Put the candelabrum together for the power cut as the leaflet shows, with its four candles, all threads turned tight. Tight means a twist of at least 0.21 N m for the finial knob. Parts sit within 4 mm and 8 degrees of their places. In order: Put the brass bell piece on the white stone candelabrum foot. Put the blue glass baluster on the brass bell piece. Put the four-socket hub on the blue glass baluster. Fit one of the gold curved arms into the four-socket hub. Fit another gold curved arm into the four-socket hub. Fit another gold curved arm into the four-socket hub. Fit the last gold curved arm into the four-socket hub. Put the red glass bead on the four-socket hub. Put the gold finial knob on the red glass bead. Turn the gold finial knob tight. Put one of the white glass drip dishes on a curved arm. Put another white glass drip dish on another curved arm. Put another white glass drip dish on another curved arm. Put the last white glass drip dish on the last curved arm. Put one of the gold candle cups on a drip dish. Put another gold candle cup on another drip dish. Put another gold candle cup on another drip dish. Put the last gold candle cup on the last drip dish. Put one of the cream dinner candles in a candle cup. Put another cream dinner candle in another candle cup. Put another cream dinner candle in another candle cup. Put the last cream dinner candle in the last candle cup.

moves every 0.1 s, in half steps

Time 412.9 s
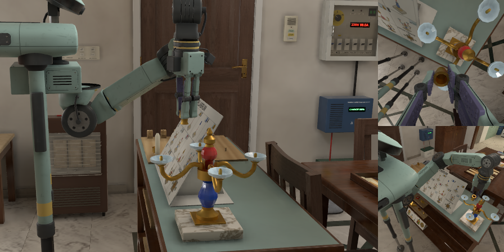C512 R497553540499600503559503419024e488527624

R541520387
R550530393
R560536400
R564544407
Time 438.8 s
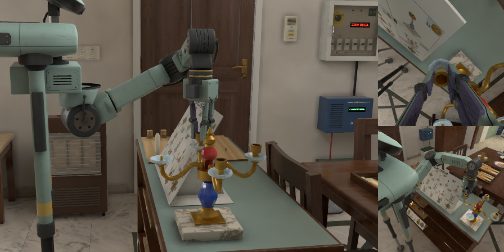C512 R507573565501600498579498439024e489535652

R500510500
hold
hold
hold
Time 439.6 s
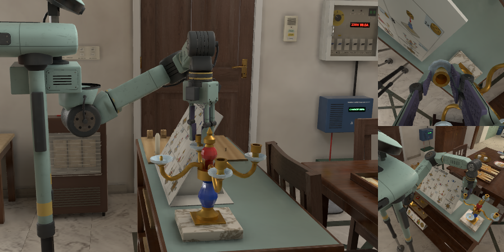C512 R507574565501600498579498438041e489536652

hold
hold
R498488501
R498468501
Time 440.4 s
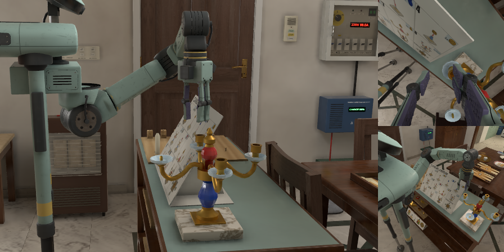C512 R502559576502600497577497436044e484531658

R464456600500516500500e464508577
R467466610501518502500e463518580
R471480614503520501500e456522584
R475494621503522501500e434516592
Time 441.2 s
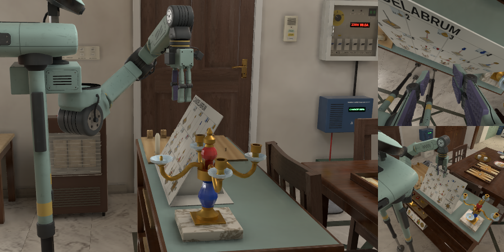C512 R491556626501600497552497414044e454536695

R484516623503528501500e385504556
R483514621503530501500e386504544
R485514621503530501500e387502533
R485514621502530499500e391500522
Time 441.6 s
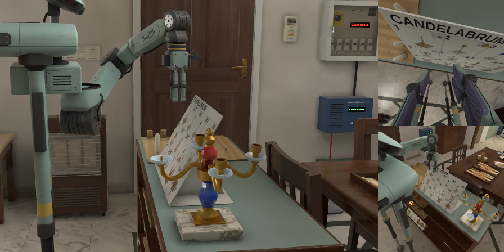C512 R488559653500600498531498405044e429538706

R486514622502532499500e397498512
R489516619503530501500e413498504
R493520619503530501500e428496499
R501524617502530499500e450506502
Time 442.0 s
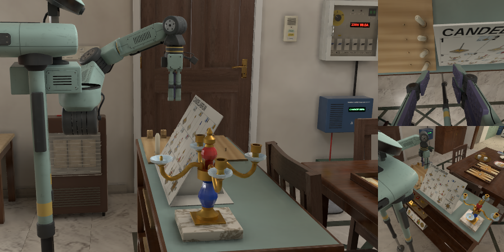C512 R486563679500600498508498400044e409538708

R513532618502530499500e467506501
R526538612502530499500e492516506
R536544607504528498500e514522511
R548548599504526498500e525510506
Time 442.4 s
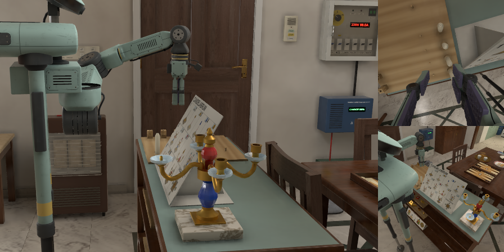C512 R492572704500600498487498401044e407541709

R556552593504526498500e538512506
R562554590504524498500
R566558590502522499500
R569558587502522499500
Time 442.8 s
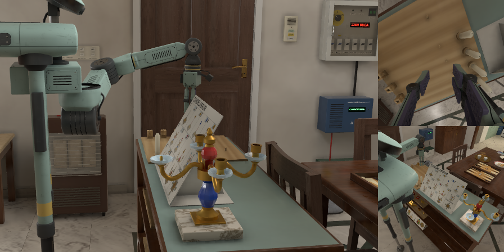C512 R504584724499600498469498405044e417547711

R569556582504520498500
R569556582504516498500
R568558585504512498500
R566556581504510498500
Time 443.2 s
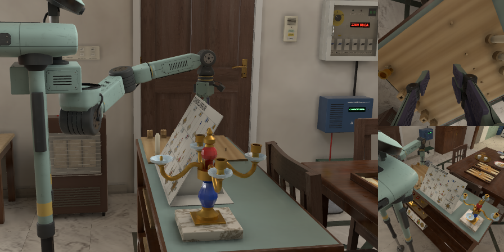C512 R518596743499600498459498409044e435554710

R560548569
R545536547
R530522530
R517510512
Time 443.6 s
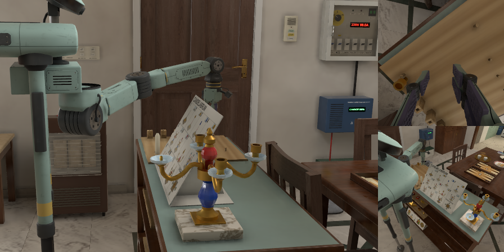C512 R526603752499600499457498410044e451558705

R507502501
hold
hold
hold
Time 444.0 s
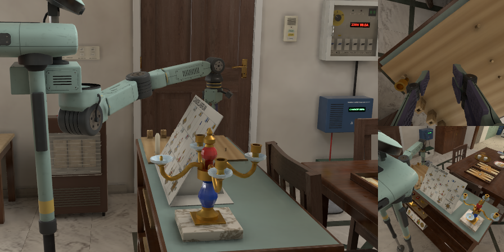C512 R526603752500600500457500410044e452558705

B500501500
B501505500
B503512500
B505521500
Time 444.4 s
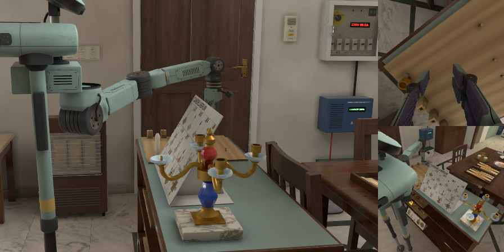C512 R526603756500600500457500410044e451558707

B507529500
B508533500
B509535500
B509535500
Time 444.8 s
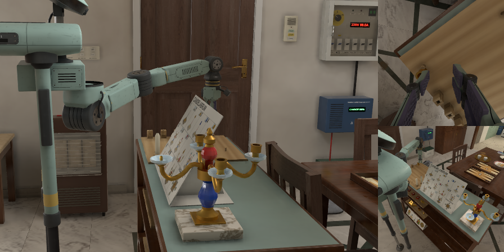C512 R526603771500600500457500410044e451558721

B508534500
B507528500
B506523499
B503514499
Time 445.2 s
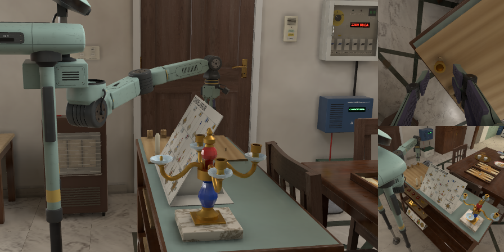C512 R526603783500600499457499410044e451558735

B501505500
hold
hold
hold
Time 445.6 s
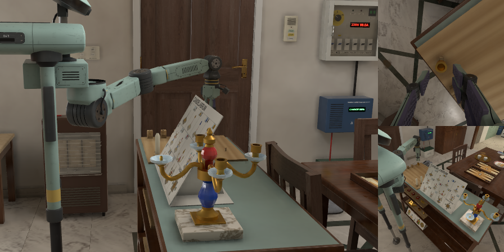C512 R526603783500600500457500410044e450558736

hold
hold
hold
R500522500
R499544498
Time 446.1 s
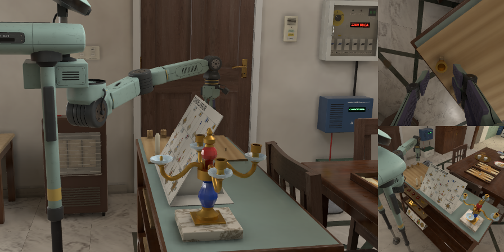C512 R525605783500600500457500410043e450559736

R500558500
R500556500
R502546499
R500528500
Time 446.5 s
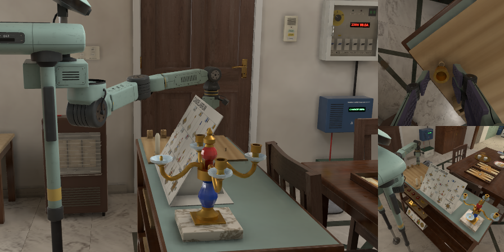C512 R526616783500600500457500410044e448565738

hold
hold
R500500500
hold
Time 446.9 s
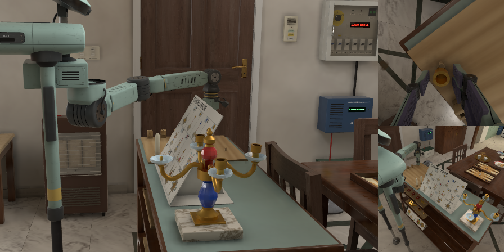C512 R525618783500600500457500410044e447565739

hold
hold
R500500500500500500474
hold
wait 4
